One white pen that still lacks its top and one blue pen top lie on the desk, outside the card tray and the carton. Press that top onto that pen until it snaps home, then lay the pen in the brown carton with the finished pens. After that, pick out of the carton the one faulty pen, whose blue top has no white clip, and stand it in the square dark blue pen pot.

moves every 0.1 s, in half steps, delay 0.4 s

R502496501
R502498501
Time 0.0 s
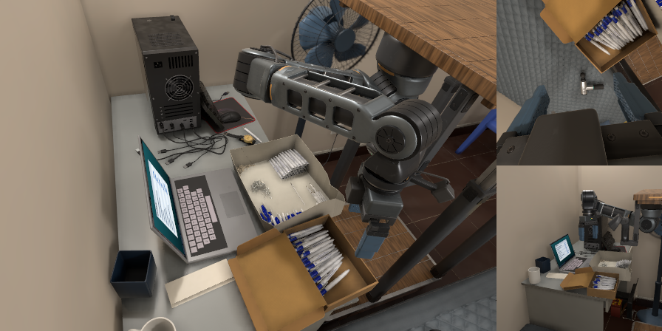C546 R562619325506600493514506599094e512583403

hold
Re499496502
Re496494502
Re496492502
Re496492502
Re495492501
Re495490501
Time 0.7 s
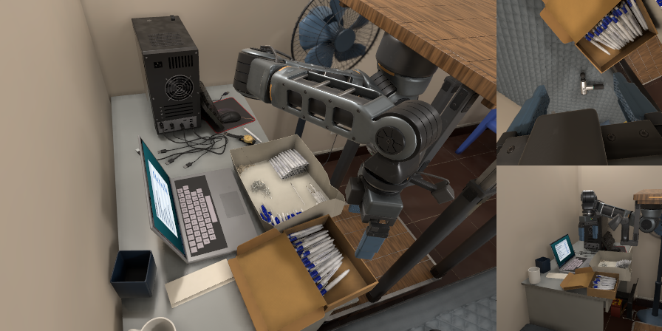C546 R562619325506600493514506599094e512583403

Re496488502
Re496488502
Re495486501
Re495484501
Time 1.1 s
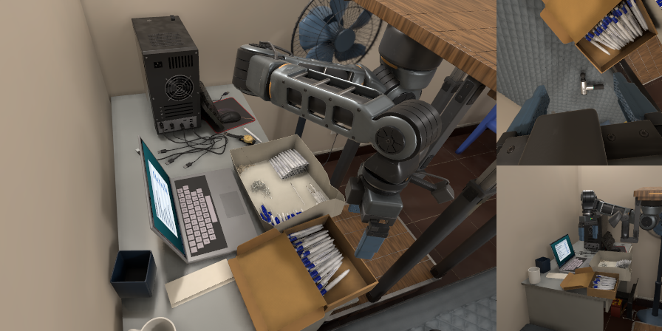C546 R562619325506600493514506599094e511580403

Re495482501
Re496482502
R501498503e496486502
Re496486502
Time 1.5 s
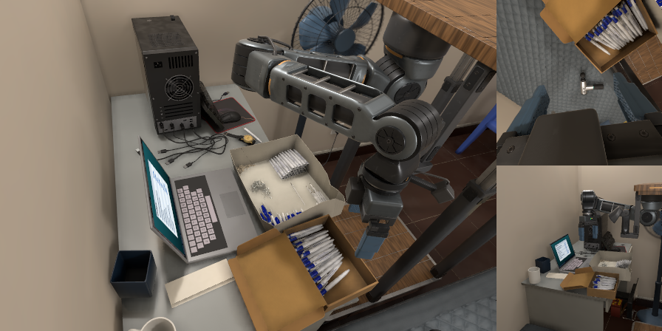C546 R562619325506600493514506599094e511578403

Re496482502
Re496482502
Re497482501
Re497480501
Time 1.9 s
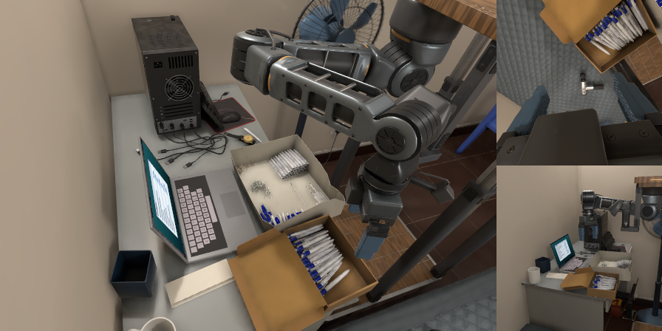C546 R562619325506600493514506599094e509573404

Re499482502
Re499486502
Re499484502
Re498484503
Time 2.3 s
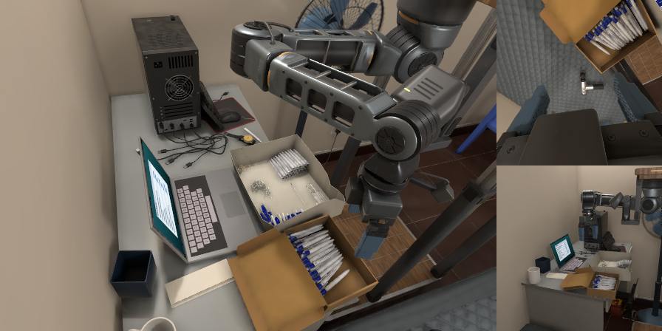C546 R562620325506600493514506599094e509570404

R502496501e499490502
Re499494502
hold
Re499498502
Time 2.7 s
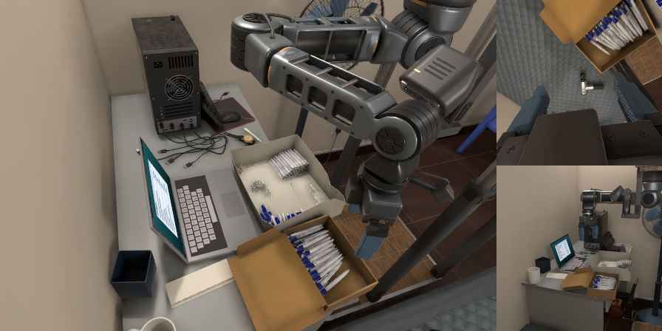C546 R562620325506600493514506599094e509565404

hold
hold
hold
hold
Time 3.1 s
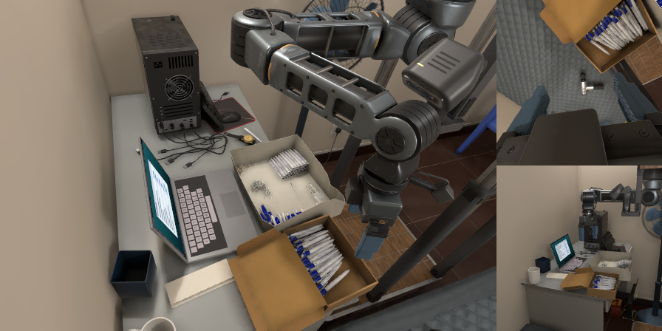C546 R562620325506600493514506599094e509565404

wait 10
R481518512485488502462
R456540523467474504500
R434558535455464505500
R422568540446460512500
R411574542441464516500
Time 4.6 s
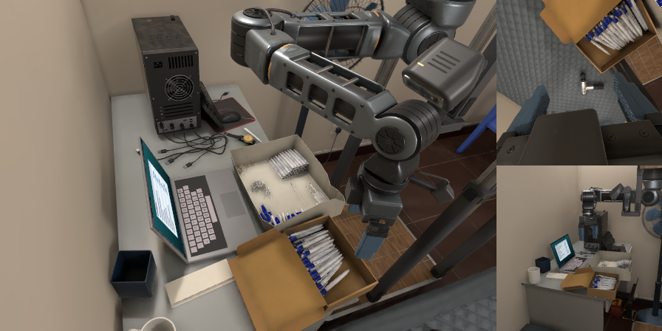C546 R560621326506599489511510599094e508566408

R408576545440472518500
R403576544440482518500
R399572544442492514500
R399568544446504505500
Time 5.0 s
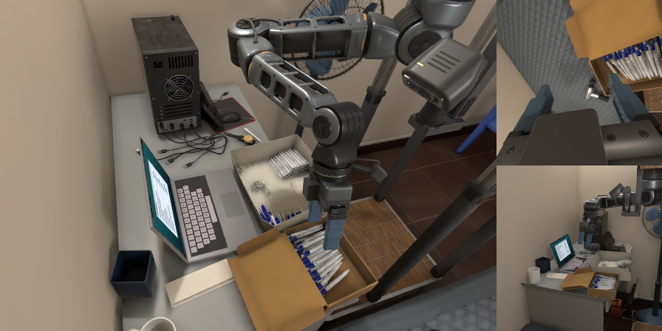C546 R546634332507591459486542590078e507580434

R400562542450514493500
R402550542459524482500e548530548
R408536540468532471500e569574530
R421524534474538458500e572586516
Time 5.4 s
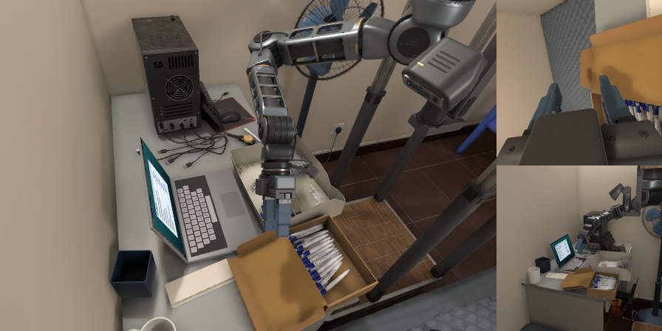C546 R525651341505566425471573562056e523602472

R432514531479542445500e550558507
R441504528487544441500e512508507
R453498523490544440500e470450510
R466494517493544442500e429392506
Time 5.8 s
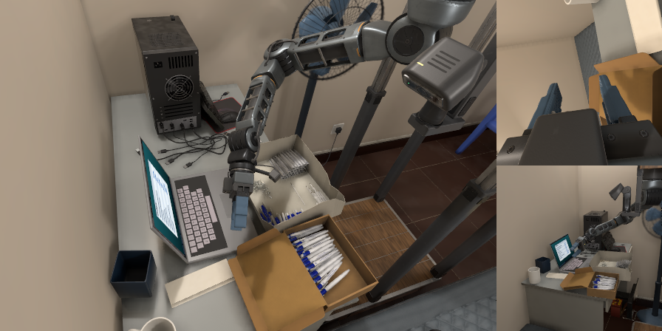C546 R503662351496540408501592540056e541617485

R473492514495544446500e407356488
R479488511493546449500e405348464
R480490514493552449500
R486492515494558452500
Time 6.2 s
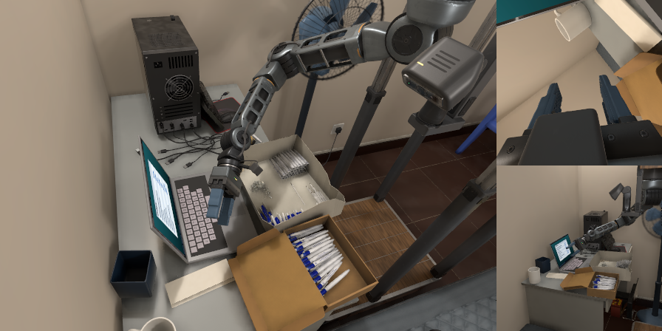C546 R493663355484537408547584525056e540615487

R492496516494562456500
R500498516491566464500
R507502516489570472500
R516504519488574481500
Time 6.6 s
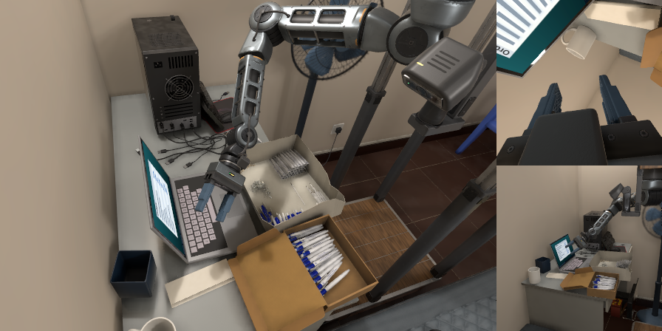C546 R487661359464543418583555492056e519581478

R524506522486576489500
R528506526485576498500
R531508533484576504500
R534506544481576507500
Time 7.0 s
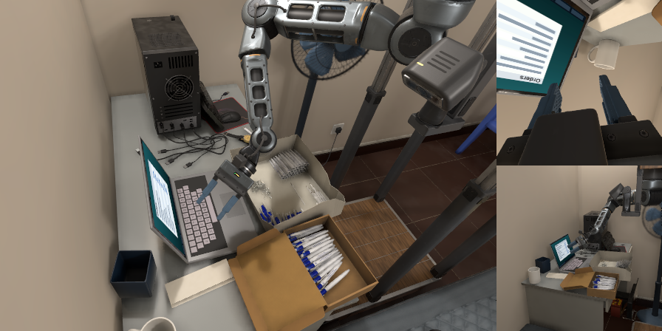C546 R487662362440548436580535451056e516578472

R536506557481576512500
R529504576482576510500e572622485
R521504597480576502500e612632516
R505500620482574491500e644630536
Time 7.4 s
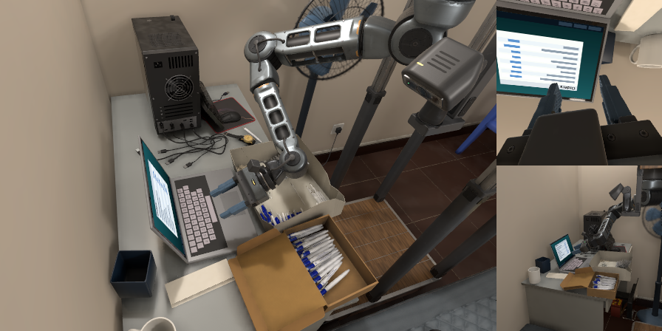C546 R493664369415545473541525412056e520601467

R489496634482572480500e654618528
R477492635483568474500e645602496
R470492631488562469500e624588458
R474492613493550473500e587566438
